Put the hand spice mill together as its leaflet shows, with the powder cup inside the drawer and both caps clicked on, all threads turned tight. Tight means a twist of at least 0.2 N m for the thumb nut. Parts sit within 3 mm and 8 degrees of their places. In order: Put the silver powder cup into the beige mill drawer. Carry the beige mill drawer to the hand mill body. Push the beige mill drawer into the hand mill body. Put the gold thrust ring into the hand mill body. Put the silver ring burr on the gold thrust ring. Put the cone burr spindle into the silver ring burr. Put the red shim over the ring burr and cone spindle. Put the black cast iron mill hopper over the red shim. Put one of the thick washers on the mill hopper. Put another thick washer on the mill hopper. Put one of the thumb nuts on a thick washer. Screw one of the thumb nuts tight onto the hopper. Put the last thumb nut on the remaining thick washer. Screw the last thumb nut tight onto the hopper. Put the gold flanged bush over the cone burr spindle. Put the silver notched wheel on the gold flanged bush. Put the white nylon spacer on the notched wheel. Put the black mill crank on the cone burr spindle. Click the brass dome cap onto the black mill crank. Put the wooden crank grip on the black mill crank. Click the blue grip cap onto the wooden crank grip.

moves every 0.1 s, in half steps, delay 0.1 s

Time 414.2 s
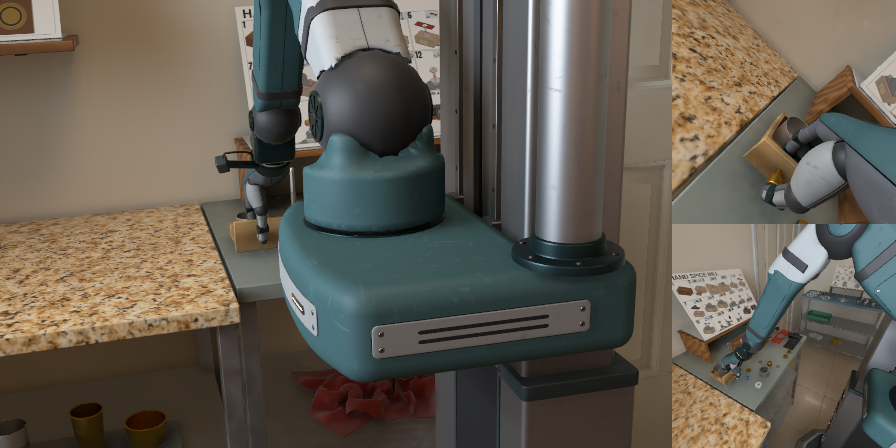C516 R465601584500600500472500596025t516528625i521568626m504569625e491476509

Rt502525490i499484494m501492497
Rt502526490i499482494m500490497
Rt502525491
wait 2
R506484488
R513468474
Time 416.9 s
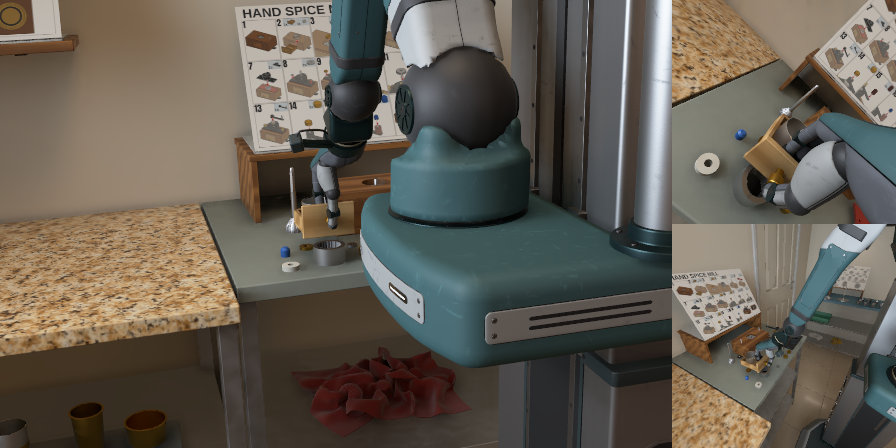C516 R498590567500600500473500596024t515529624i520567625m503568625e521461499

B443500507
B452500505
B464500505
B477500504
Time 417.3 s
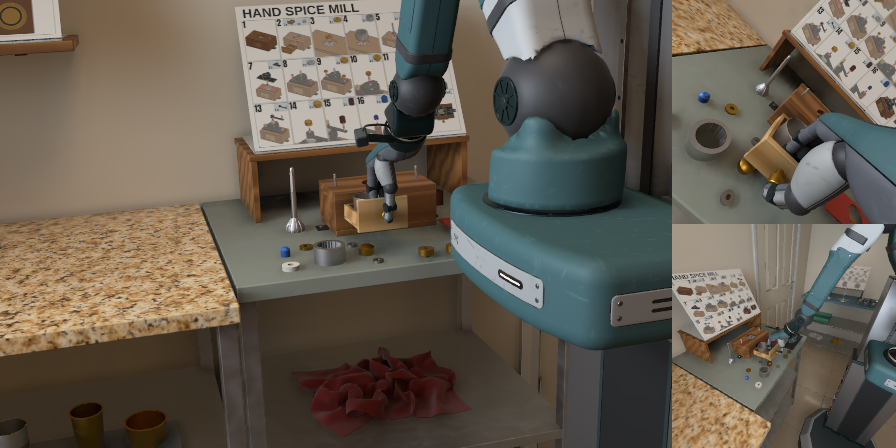C516 R519590572500600500471500596024t515529624i520567625m503568625e543461504

hold
hold
hold
hold
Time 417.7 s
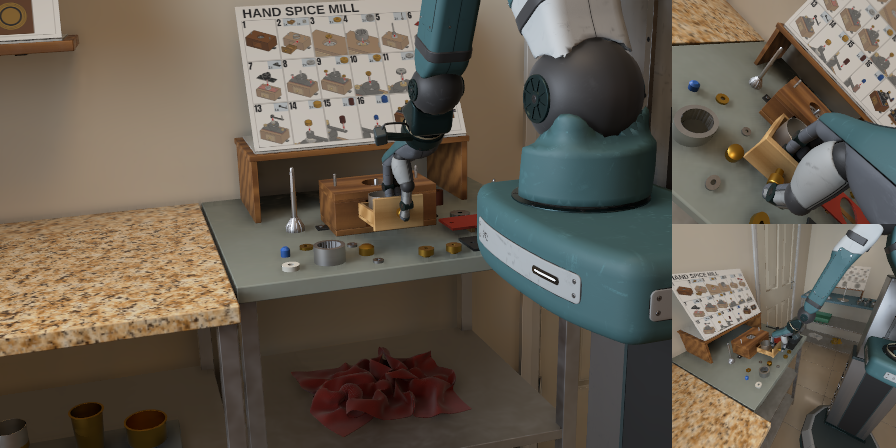C516 R523590573500600500470500595024t515529624i520567625m503568625e548461505

hold
hold
hold
hold
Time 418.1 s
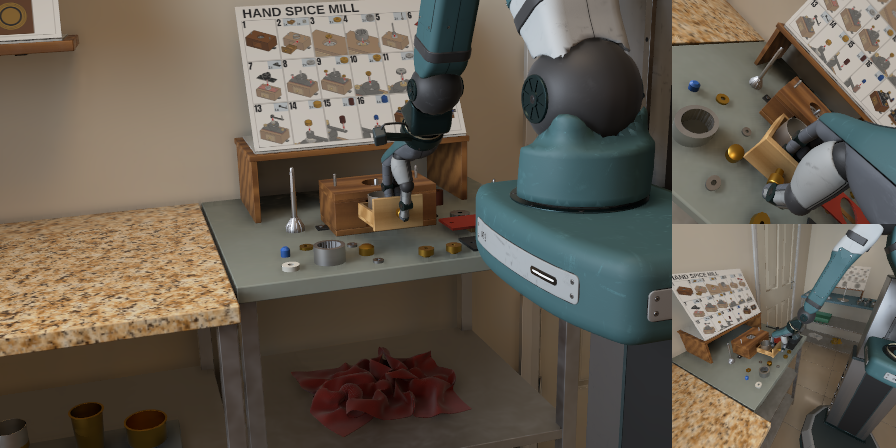C516 R523590573500600500470500595024t515529624i520567625m503568625e548461505

R503500500
R509510506500502500500
R518518512500506500500
R522522514
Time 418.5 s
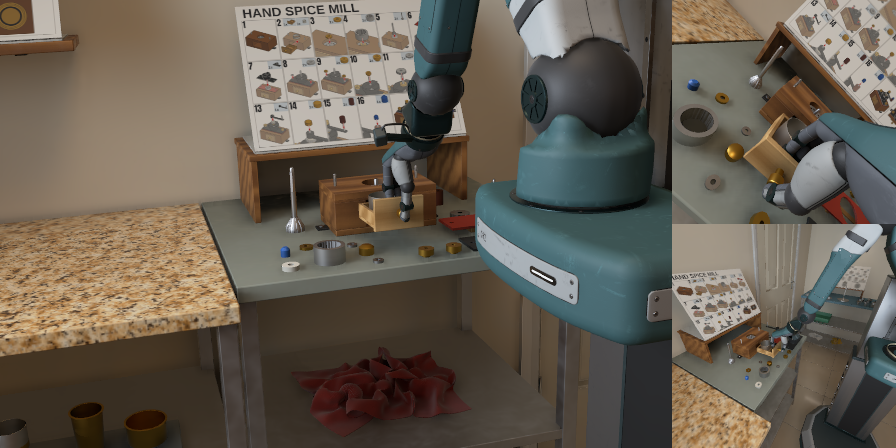C516 R525592574500600500471500596024t515529624i520567625m503568625e549462507

R518518512503504500500
R512510506
R504502502500502500500
hold
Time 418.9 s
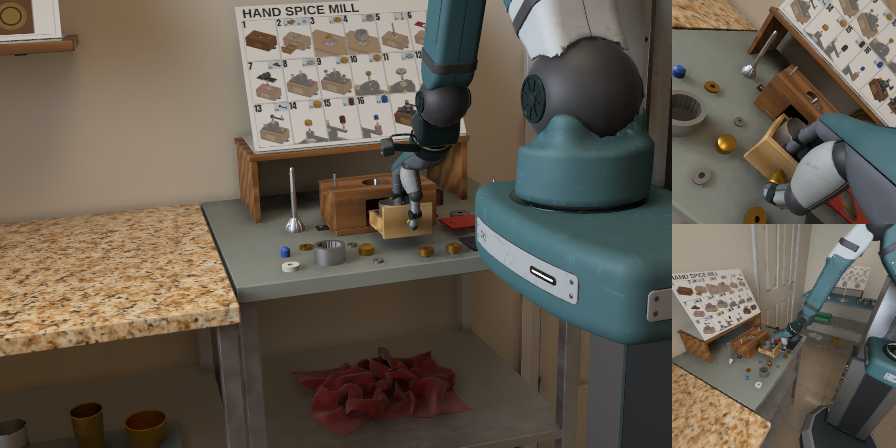C516 R528595576500600500474500597024t515529624i520567625m503568625e549464510

R500498500
hold
R502500503502496496500
R502500506503492493500
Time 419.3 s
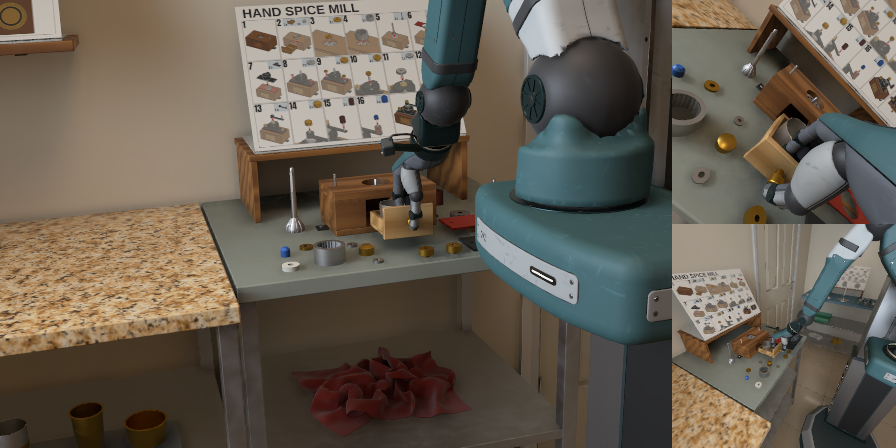C516 R528595576500600500474500597024t515529624i520567625m503568625e549464510

R502500506503490493500
R502500506501492494500
R502502506501492494500
R500502507501494494500
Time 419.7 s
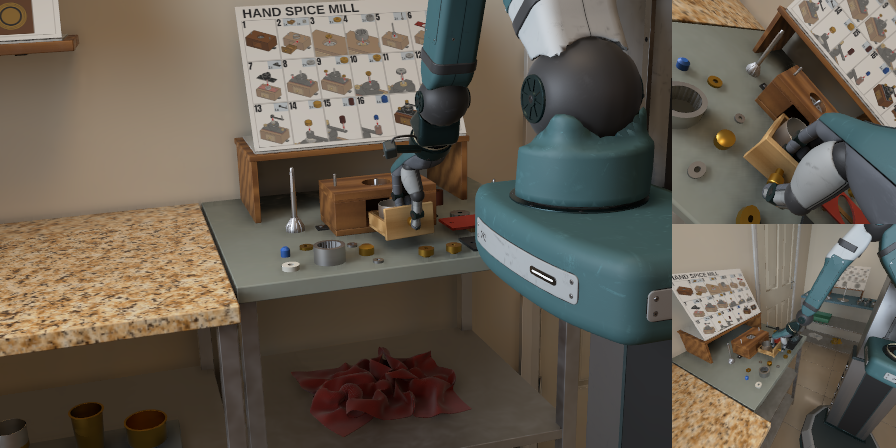C516 R528595577505600501468501595024t515529624i520567625m503568625e549464511

R498500511
R496500515
R498500511
hold
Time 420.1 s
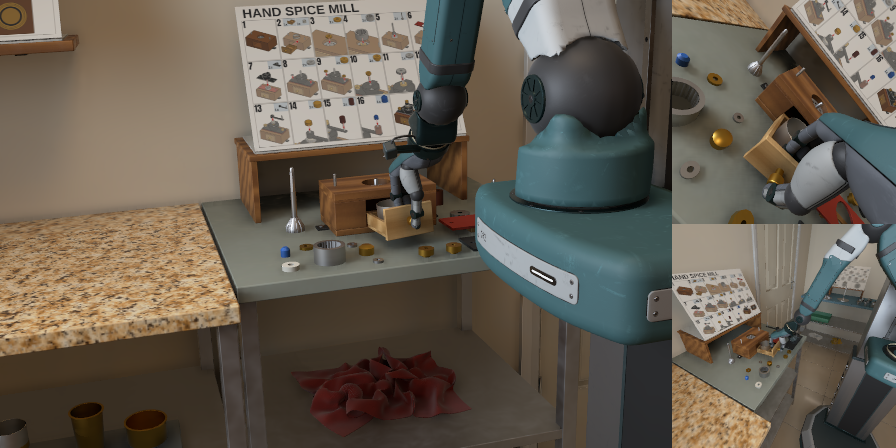C516 R528596580507600501466501594024t515529624i520567625m503568625e549466512

R503500500
R506500501502500499500
R504502502
hold
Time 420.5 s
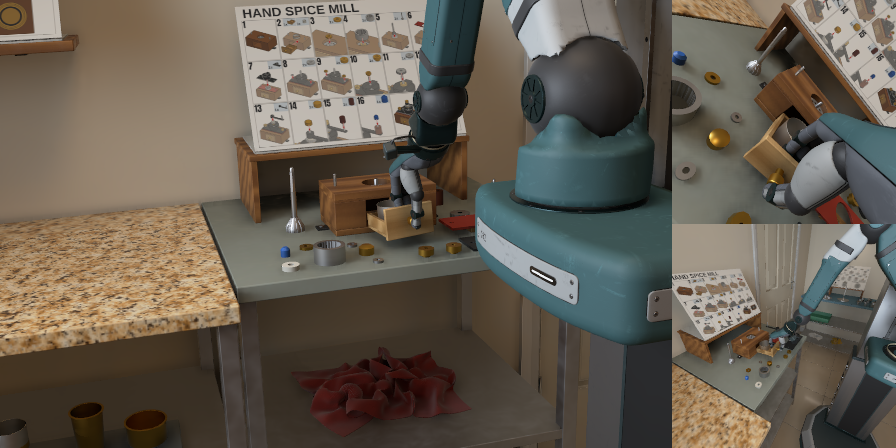C516 R529596580507600501466501594024t515529624i520567625m503568625e549466512

R500502503501502502500
R496502505500504503500
R493500507498506504500
R492496506496508505500
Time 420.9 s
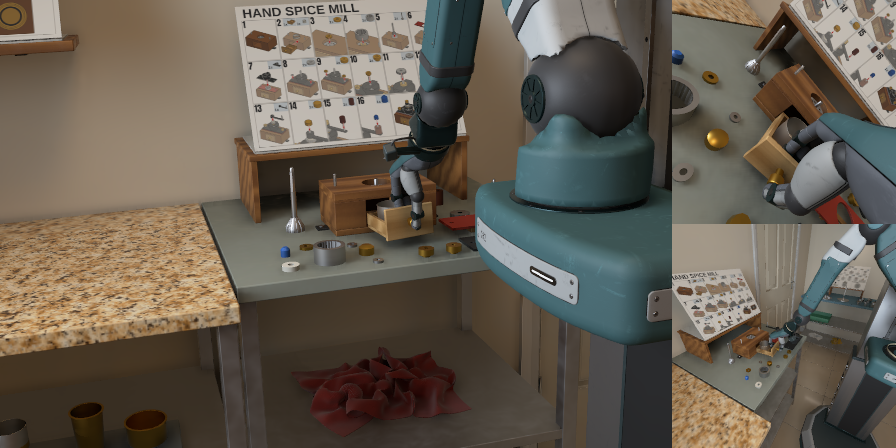C516 R528597581506600501467501594024t515529624i520567625m503568625e549466513

R493496507496508505500
R493498507498506504500
R496500505500504503500
R498498501
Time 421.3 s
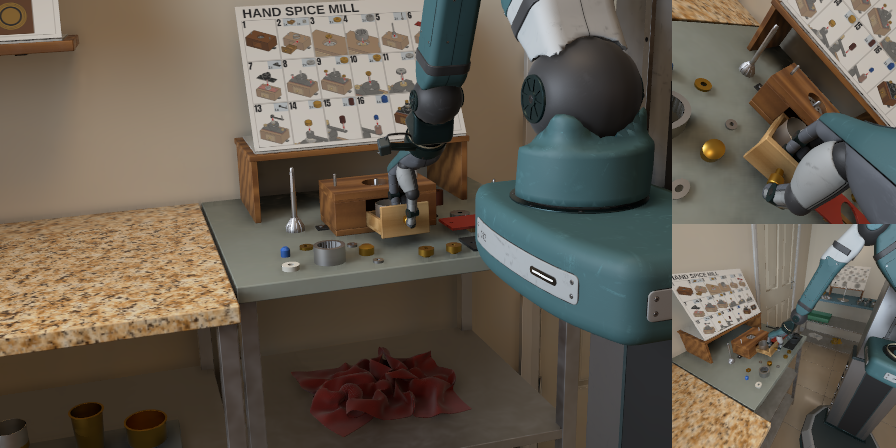C516 R527596582503600498472502596024t515529624i520567625m503568625e548467514

hold
hold
R494502516503500500500
R490502531504502502500
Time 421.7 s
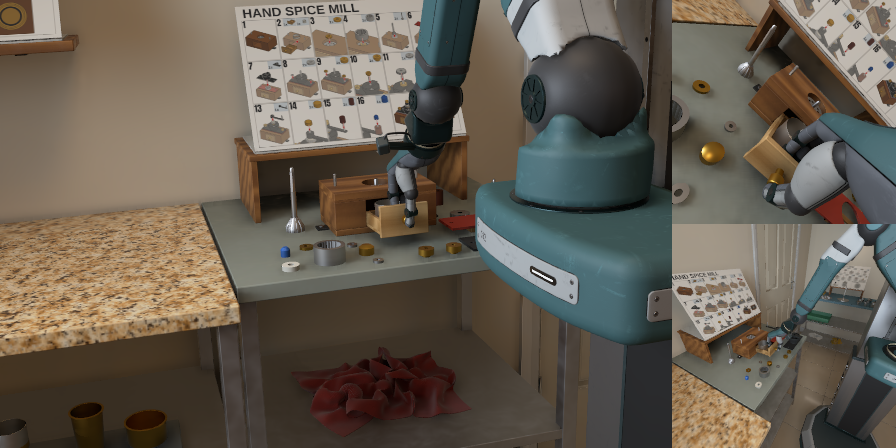C516 R526596583502600498472502596024t515529624i520567625m503568625e548467514

R488502535502502503500
R491502529502502503500
R493502522
R495500521504500502500
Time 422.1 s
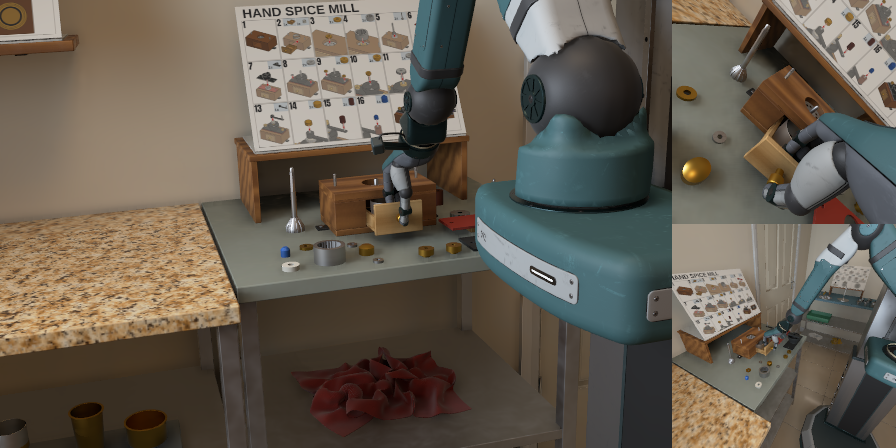C516 R524597589500600500474500596024t515529624i520567625m503568625e547470517

R496500512
hold
hold
Rt502524492m501490496
R500500500500500500500t501519494i500487496m501492497
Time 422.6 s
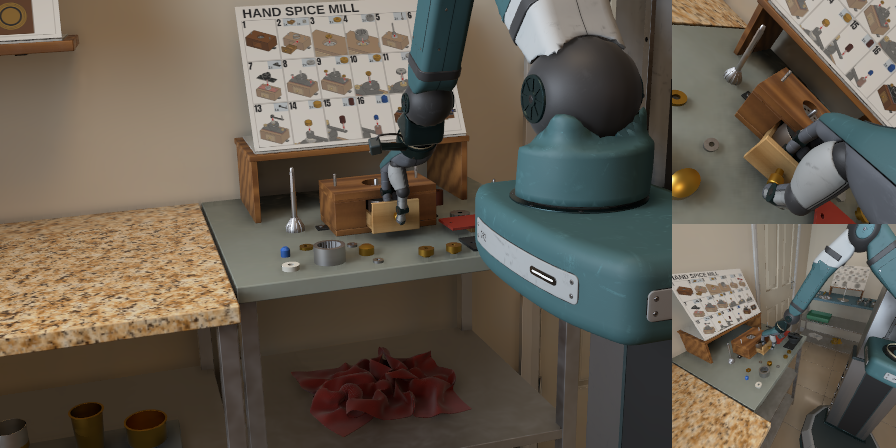C516 R524597591500600501474499596024t515529624i520567625m503568625e547471518

Rt500506499i500495499m500497499
Rt500499500i500501500m500501500
Rt500497500i500503500m499503500
Rt500497500i500504500m500504500
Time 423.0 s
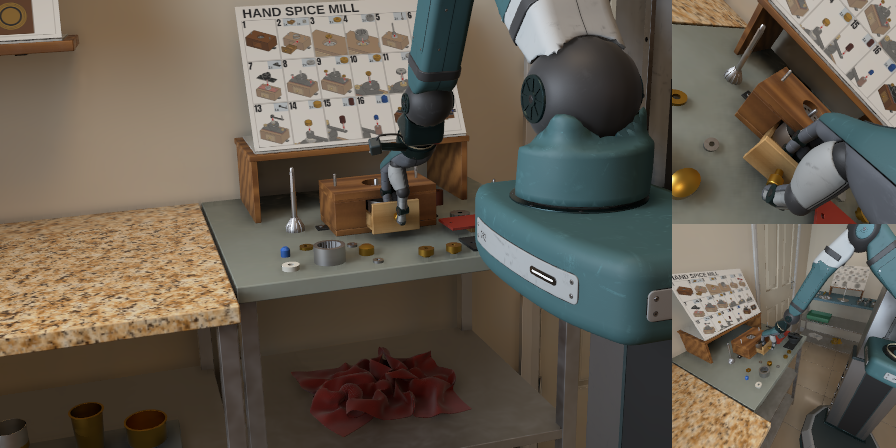C516 R524597592500600501474499596027t515526624i521569625m504569625e547471518

hold
Ri499500500m500501500
Rt500498500i500499500
hold
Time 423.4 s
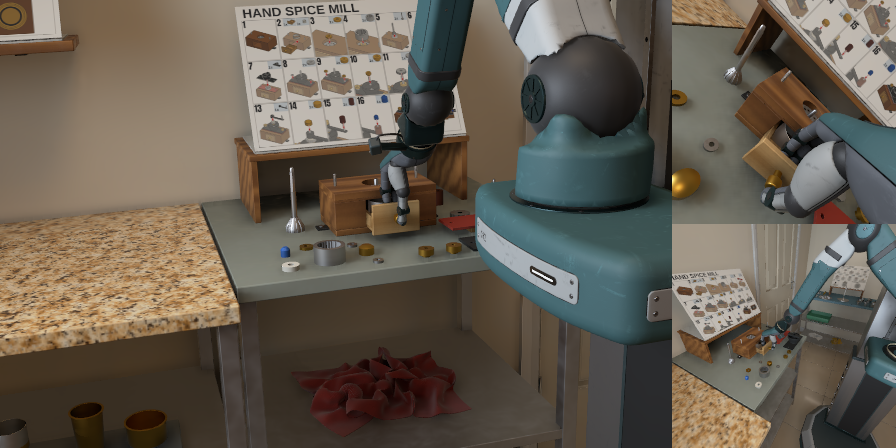C516 R524597592500600501474499596032t515524624i520571625m503572625e547471518

hold
R500474503
R500448503
R499444496506500501500
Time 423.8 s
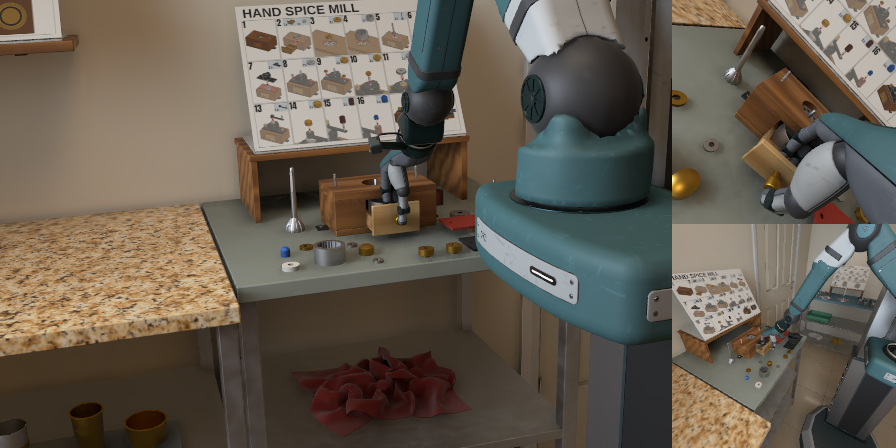C516 R523595592500600501474499596033t515523624i521570625m503572625e547470517

R501460487511500502500i500501500m501500500
R504490475515500504500
R510516461519500506500
R513528452522500507500
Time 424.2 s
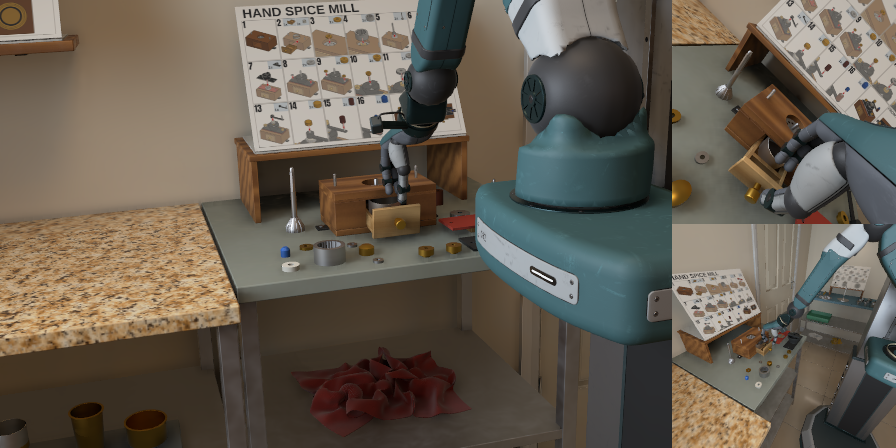C516 R524587589498600508473492596034t515523624i521571625m504572625e549464511

R512530450522500507500
R511534453521500505500
R510536459518500505500
R503536480
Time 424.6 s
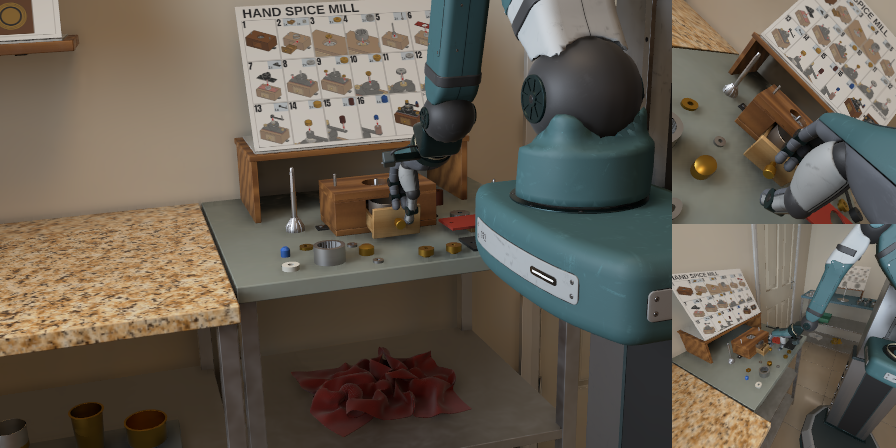C516 R526593580494597524474476594034t515523624i521571625m504572625e548466513

R495532503504500502500
R489520530
R487508548
R486500554
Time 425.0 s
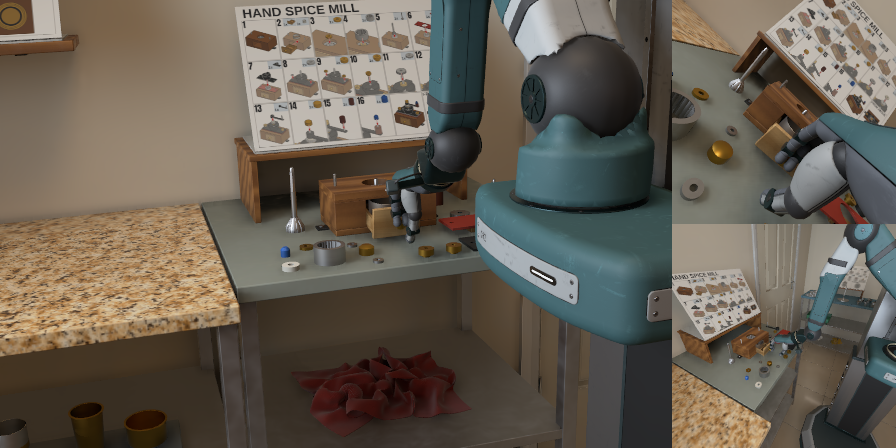C516 R525600582492596528475470592033t515523624i521571625m504571625e546473519

R486500554
R488504542
R493500522
R496500508m500503501
